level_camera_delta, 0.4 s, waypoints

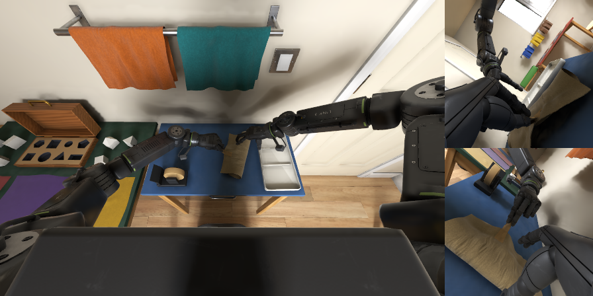R 115 552 358, -11 99 3, -96 -12 27, 81, tips 13 -11 103, 20 88 105, 5 90 105, -8 34 55, -18 33 50. L -5 569 347, 60 79 13, -80 57 19, 0, tips 14 -32 106, 21 -40 105, 6 -38 106, -8 -36 47, -18 -35 43. Base. Head 0 58. Camera 1437, 0 85 53, 100 0 0

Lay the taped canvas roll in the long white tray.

R483512513497500488500t500500500i500501500r500500500l501500499 L496522500500500500501t500485495i498505498m499506497r500500500l500500500 B500500500
